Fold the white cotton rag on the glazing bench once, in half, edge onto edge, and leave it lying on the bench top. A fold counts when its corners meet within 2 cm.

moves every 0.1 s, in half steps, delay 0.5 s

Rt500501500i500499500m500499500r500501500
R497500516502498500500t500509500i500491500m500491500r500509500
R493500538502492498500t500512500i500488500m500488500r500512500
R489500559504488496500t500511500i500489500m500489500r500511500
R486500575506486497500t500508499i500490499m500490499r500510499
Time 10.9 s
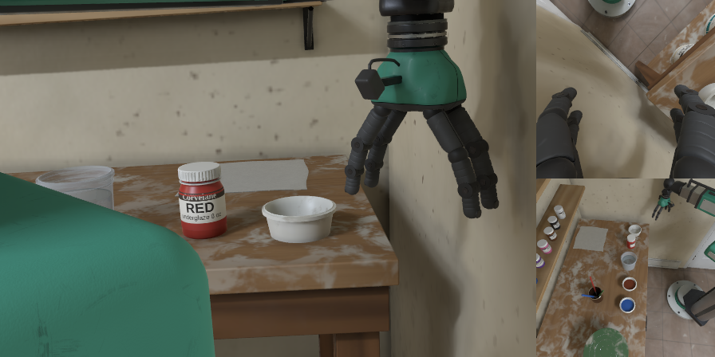C514 R536549410500600500431500572126t518426647i518574647m482574647r482426647e522488389

R483500589508484497500t500506500i500489500m500489500r500511500
R482498597508482495500t500505500i500489500m500489500r500511500
R482498599508482495500t500506500i500488500m500488500r500512500
R482498599510482497500t500507500i500489500m500489500r500511500
R484498599510482497500t500508500i500489500m500489500r500511500
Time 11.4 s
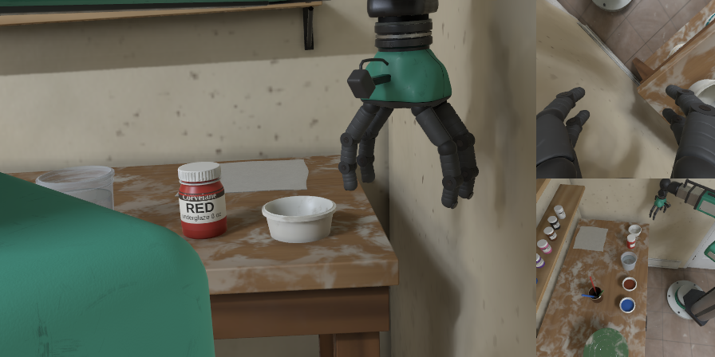C514 R534549422502600503425499567104t518440647i518560647m482560647r482440647e519488399

R482498599510482497500t500508500i500488500m500488500r500512500
R481496601510480499500t500509500i500488500m500488500r500512500
R482496599510482499500t500509500i500488500m500488500r500512500
R482496599510482497500t500509500i500489500m500489500r500511500
R482496599510482497500t500512500i500495500m500495500r500505500
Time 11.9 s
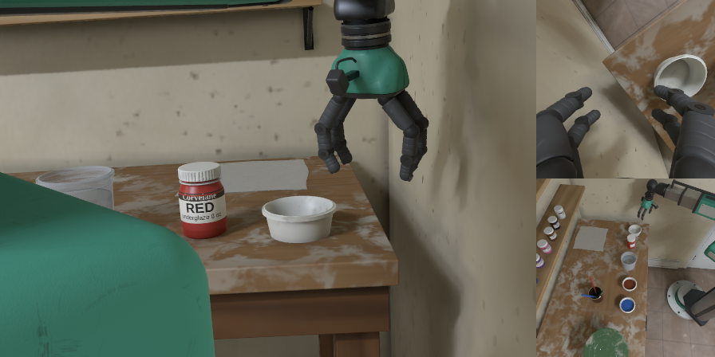C514 R529549449505599512415498553077t518450647i518543647m482543647r482457647e515488419

R484496599510482499500t500512500i500496500m500496500r500504500
R484496599510482499500t500505500
R482494599510480497500t500507498i500485496m500485496r500515496
R482494599510482497500t500504500i500499500m500499500r500501500
R482494599510482497500t500510498i500489497m500489497r500511497
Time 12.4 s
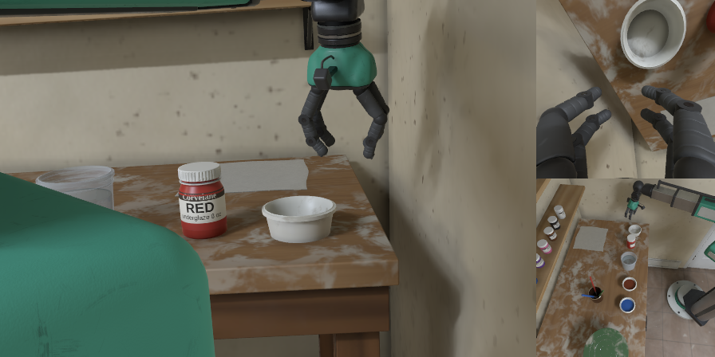C514 R524548477504598521407496537047t518464647i518527647m482527647r482473647e512488441

R481494601510482495500t500501501i500506502m500506502r500494502
R484494595510482495500i500505501m500505501r500495501
R484494589508484495500t500497501
R486494577508486497500
R489494563506490497500
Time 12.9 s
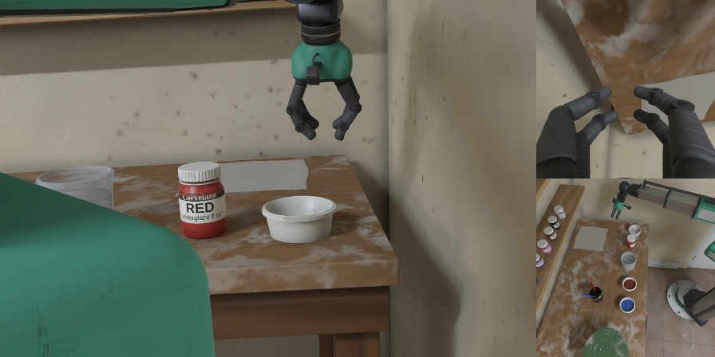C514 R519546505502595531402496519029t518475646i518520646m482520646r482480646e509488462

R493494540504494496500
R495496516
R498498502
hold
hold
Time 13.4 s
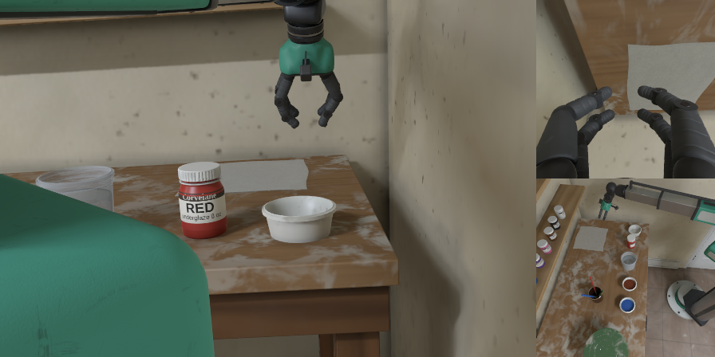C514 R515545528501593538400500505034t518475647i518525647m482525647r482475647e507488481

R500506500
R500518500e502518498
R500534500e502532500
R500546500e502542502
R500556500e503544506
R500556500e501544506
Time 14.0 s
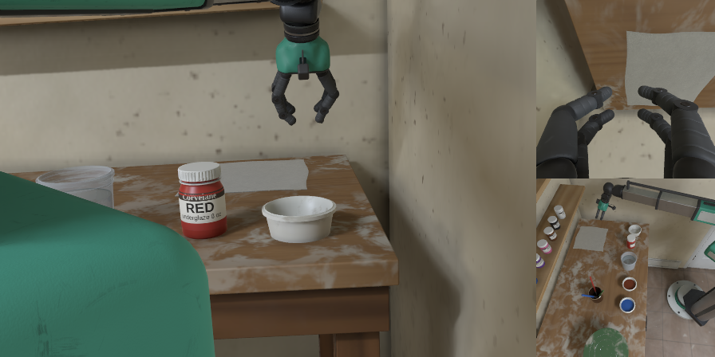C514 R514545530502592539400500504034t518475647i518525647m482525647r482475647e506488482

R500554500e502544502
R500554500e502542502
R500548500e502542498
R500536500e501540492
R500518500e502520494
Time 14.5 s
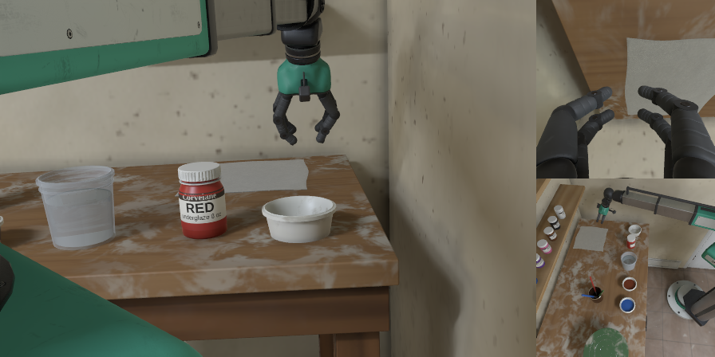C514 R514556530502593537400500504034t518475647i518525647m482525647r482475647e506499483

hold
hold
hold
hold
R497506508492502501500
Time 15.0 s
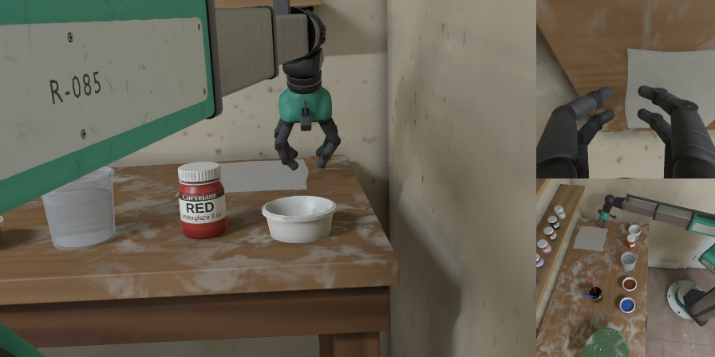C514 R514566530502592539400500504034t518475647i518525647m482525647r482475647e506509482

R493512517484504503500
R488518527476506502500
R487516531470506501500
R485514533466506503500
R485510533468508503500
R488506527474506502500
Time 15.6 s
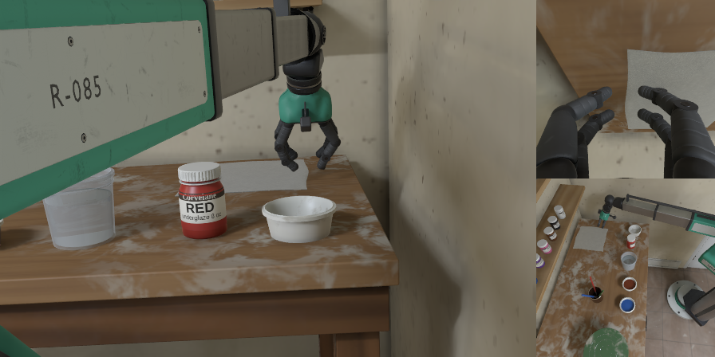C514 R514567531501594535400500505034t518475647i518525647m482525647r482475647e506509487

R492502519480504502500
R495502512488504501500
hold
hold
hold
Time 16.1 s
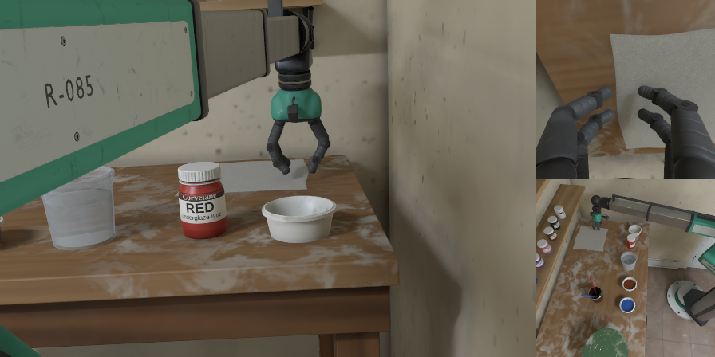C514 R510570539501600508401500511034t518475647i518525647m482525647r482475647e503509512

hold
R500508500e500508500
R500518500e500518500
R500522500e500522500
R500514500e500514500
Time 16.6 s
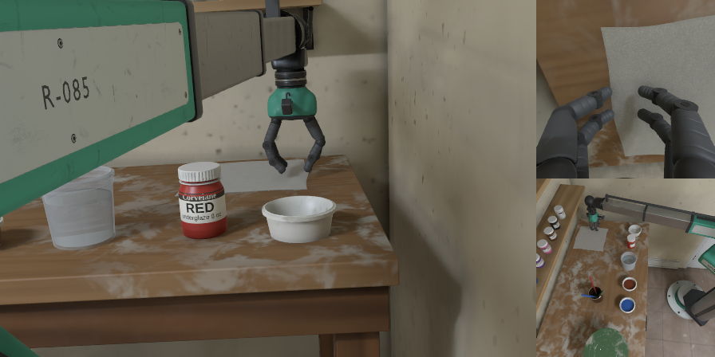C514 R509571541500600500401500513034t518475647i518525647m482525647r482475647e503509516

hold
hold
Rt500502500i500500501m500499501r500502500
Rt500504500i500497501m500497501r500504500
hold
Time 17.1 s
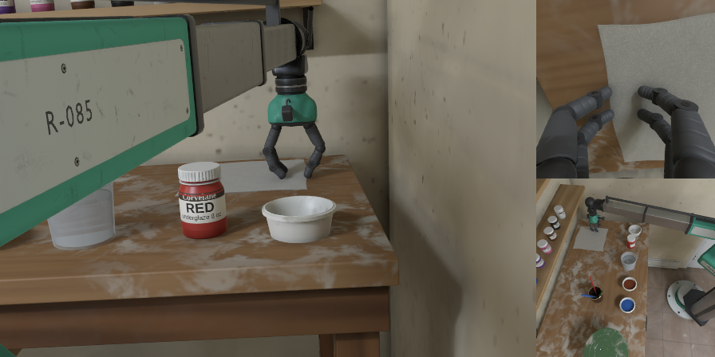C514 R509574540500600501401500513033t518475646i518524646m482524646r482475646e503513516

Rt500505500i500497501m500496501r500504500
Rt500504500i500496500r500504500
Rt500505500m500496500r500504500
Rt500505500r500504500
Ri500497501m500496501r500504501
Rt500505500i500497501r500504500
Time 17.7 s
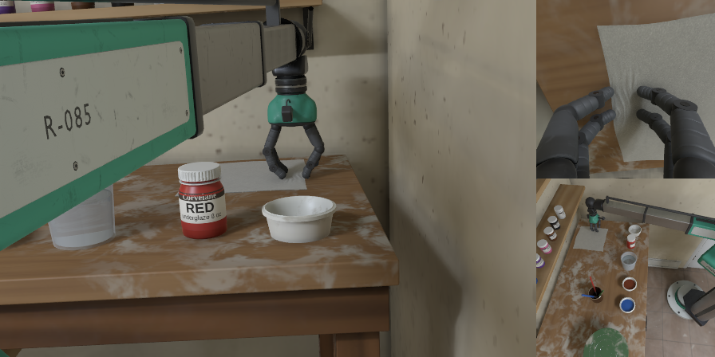C514 R508574540499600501401499513029t518478646i518522646m482522646r482478646e503513516

Rt500505500i500497501m500497501r500504500
Rt500505500i500496501m500496501r500505500
Rt500505500r500504500
Ri500501500m500496500r500504500
Rt500504500m500496500r500504500
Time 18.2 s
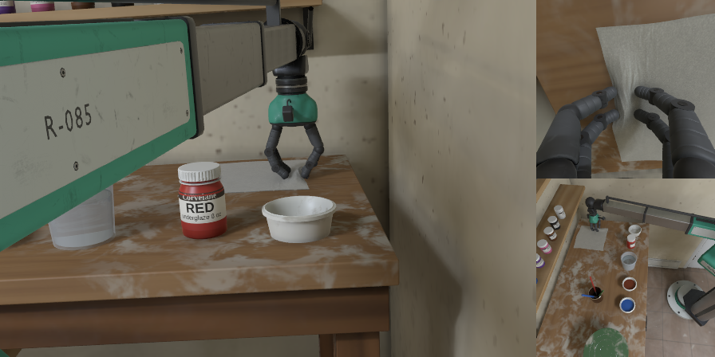C514 R509574540500600500401500513020t518483647i518519646m482518646r482483647e503513516

Rt500504500r500504500
Rt500504500i500502501m500497501r500504500
Rt500504500i500502501m500497501r500504500
Rt500504500m500497501r500504500
Rt500504500m500502501r500504500
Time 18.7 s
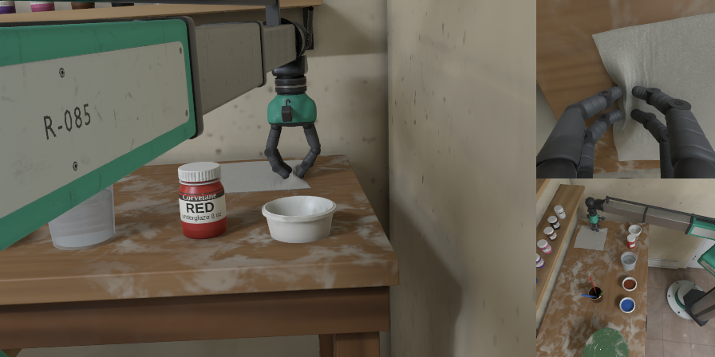C514 R509574540500600500401500513012t518489646i518517646m482514646r482489646e503513516

Rt500504500r500504500
Rt500504500r500504500
Rt500504500r500505500
Ri500502501
Rr500505500
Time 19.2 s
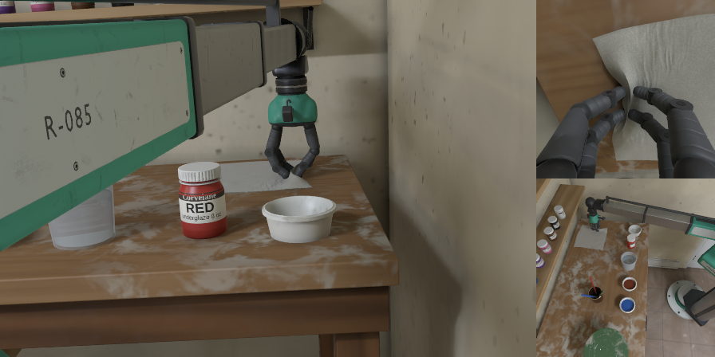C514 R509574540500600500401500513007t518495646i518518646m482511646r482493646e503513516

Rt500499500r500503500
Rt500508495i500488496m500488495r500514493
Rt500518489i500472488m500473486r500528483
Rt500526481i500461477m500461474r500539470
Rt500525482i500463478m500462475r500538471
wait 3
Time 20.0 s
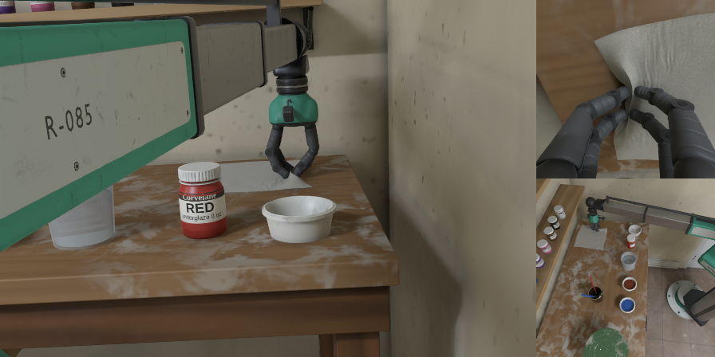C514 R509574540500600501401500514000t518501645i518517645m482512645r482496646e503513516

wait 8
R496500502497498486500
R492498501499498470500
R488492503499500462500
R488486501499502462500i500464479
R480480502499502462500
R472474500499504464500
R460474501501506468500
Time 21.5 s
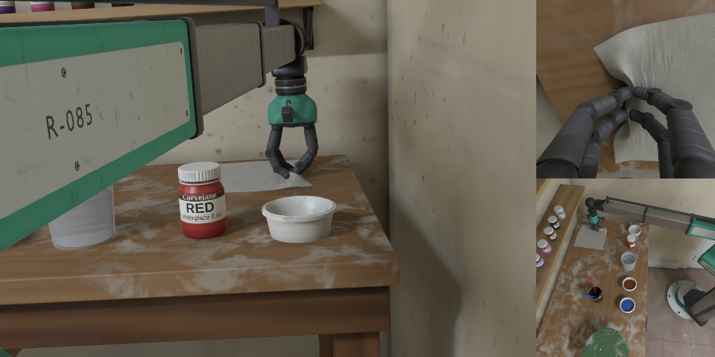C514 R509574540507600500401507513000t518501644i518516644m482511645r482497646e497513516

R452476500502506474500t500524483
R448480500502504480500
R446484501499500486500
R446490501497498490500
R448492502499498494500
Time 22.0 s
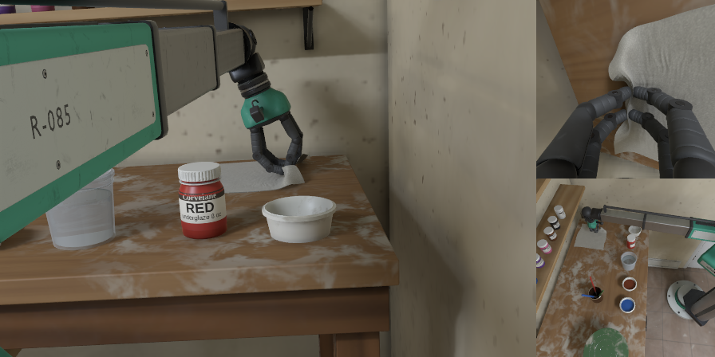C514 R504569541541591498410541515000t519502644i518516644m482511645r482497645e474513517

R446496501498498498500
R446500501498498500500
R450508504498498506500
R455514504499498514500
R460518503500496518500
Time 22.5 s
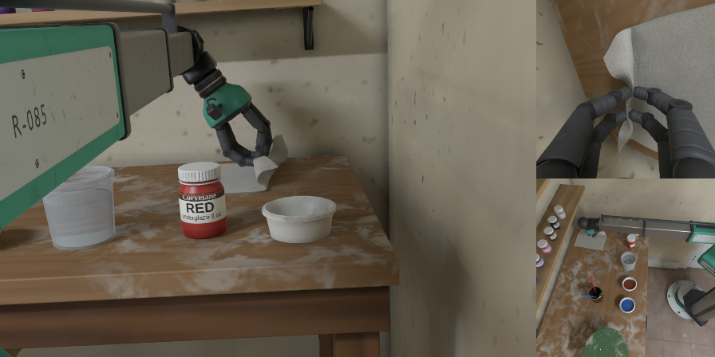C514 R490565541554584498417554516000t519502644i518516645m482511645r482497645e454513517

R464520503500496520500
R474518502500498522500
R484516503500500520500
R492510499499500512500
hold
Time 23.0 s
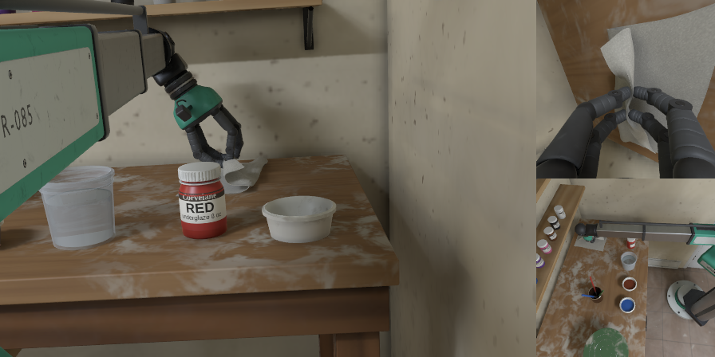C514 R476566542549587498414549514000t519502644i518516644m482511645r482497645e446513517

R500500500500500502500
R500500500
hold
hold
hold
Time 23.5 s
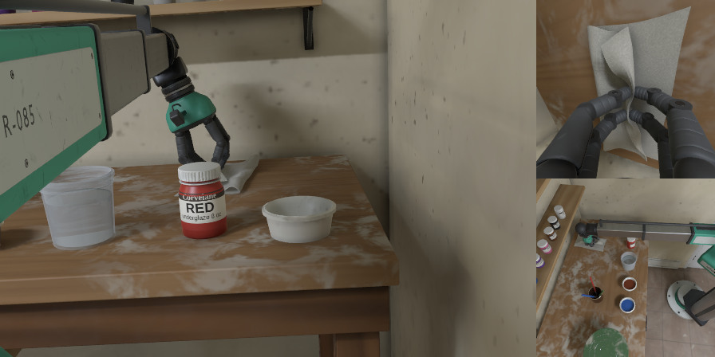C514 R470570542536593499407536512000t519502644i518516644m482511645r482497645e449513518

R492500499500492500500
R484500499500484500500
R488500499500488500500
hold
hold
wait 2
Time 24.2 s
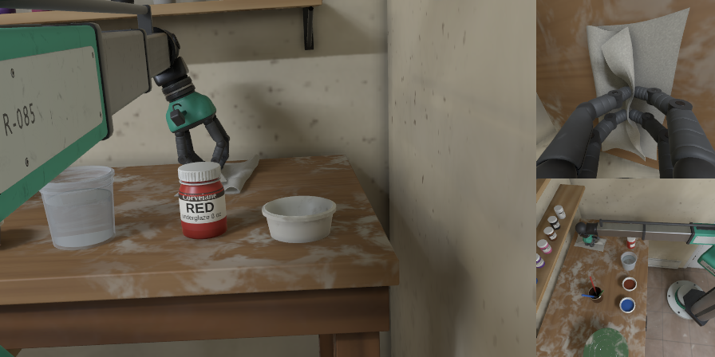C514 R469570542535594500407535508000t519502644i518516644m482511645r482497646e448513516

Rm500463476r500537472
Rt500512491i500474487m500474485r500525483
Rt500489500i500494498m500497498r500498497
Rt500475502i500510502m500515501r500478501
Rt500471502i500514502m500519502r500474501
Rt500478502m500520503r500476502
Rt500491500i500507501m500509501r500489500
Rt500499500m500502500r500498500
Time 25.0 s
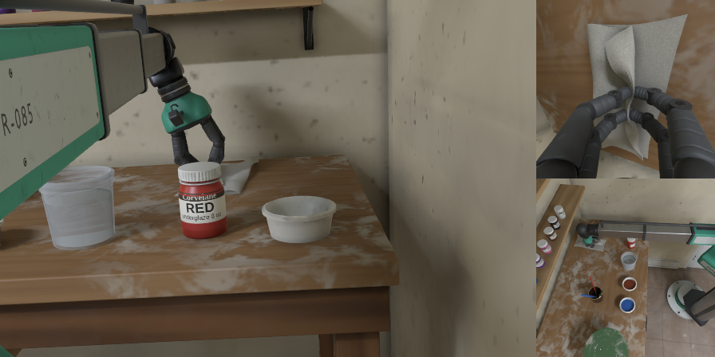C514 R468570542535594501406535505000t519499644i518515644m482511645r482496645e447513516

Rm500499500
hold
hold
hold
R498498500506502495500
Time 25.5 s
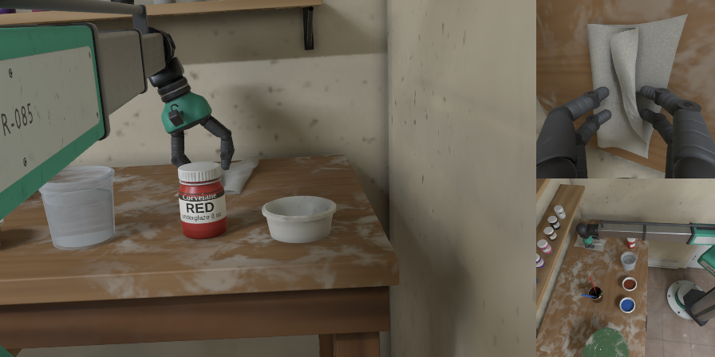C514 R468570542535594501406535505040t519472646i518528646m482528647r482472646e447513516

R498494500513506491500
R498488498517508489500
R498484498521510488500
R498482498527510488500
R500482498531508491500
R500482496533504495500
R500484496532502499500
R508488495532498505500
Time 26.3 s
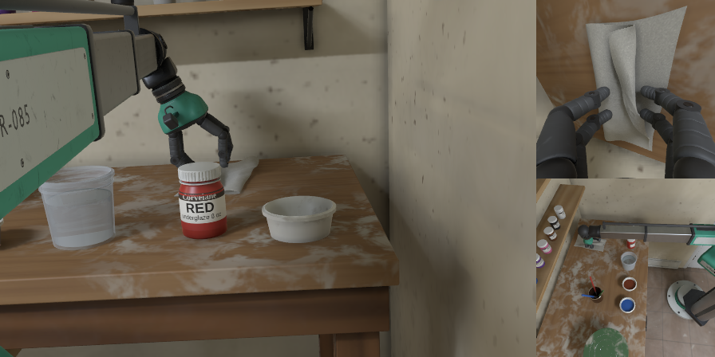C514 R468568542543590510410541515040t519472646i518528646m482528647r482472646e443513510

R518490496529492510500
R525488494529488514500
R529486492527488516500
R531486493525486516500
R533486495523484518500
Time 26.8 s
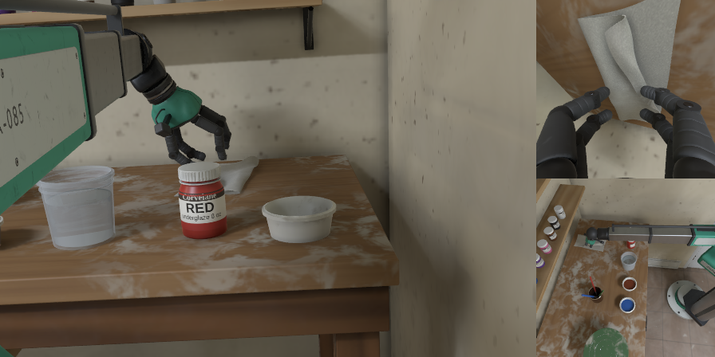C514 R469563542546582535412536530040t519472646i518528646m482528647r482472646e442513495

R530490497518482522500
R532492497514482523500
R534494499510480523500
R532496499506478525500
R530496501504478522500
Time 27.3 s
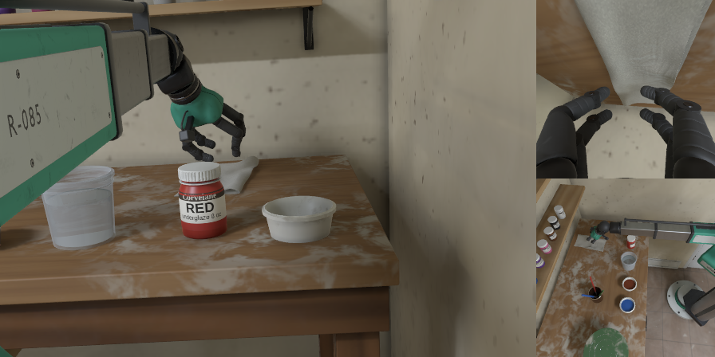C514 R476560541528576559404515525040t519472646i518528646m482528647r482472646e458513480

R526496500502480520500
R522498500500484518500
R518498502499486514500
R508500501499492508500
hold
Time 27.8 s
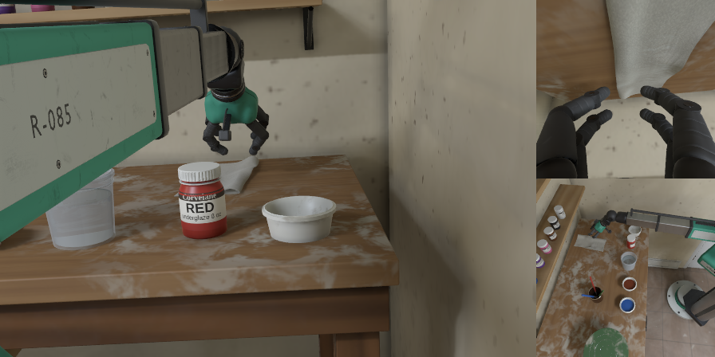C514 R484558541499574568401492507040t519472646i518528646m482528647r482472646e481513474

R500500500
hold
hold
hold
hold
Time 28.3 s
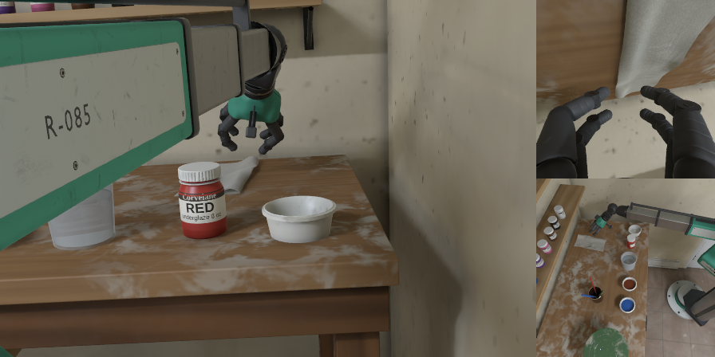C514 R487558541484573567402481497040t519472646i518528646m482528647r482472646e492513475

hold
hold
hold
hold
hold
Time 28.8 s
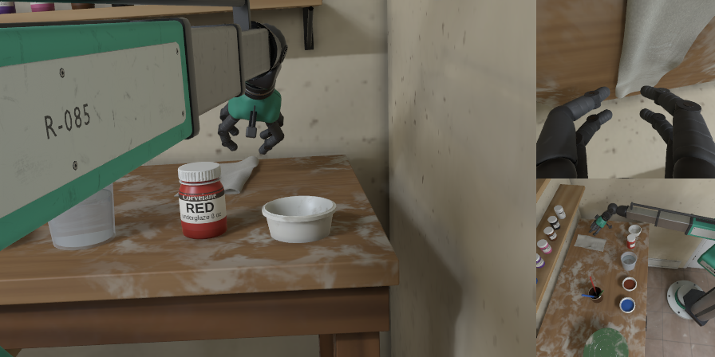C514 R487558541484573567402481497040t519472646i518528646m482528647r482472646e492513475

hold
hold
hold
hold
hold
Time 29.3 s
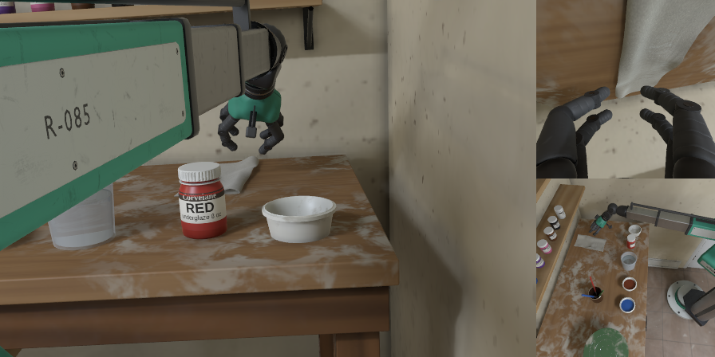C514 R487558541484573567402482497040t519472646i518528646m482528647r482472646e492513475

done
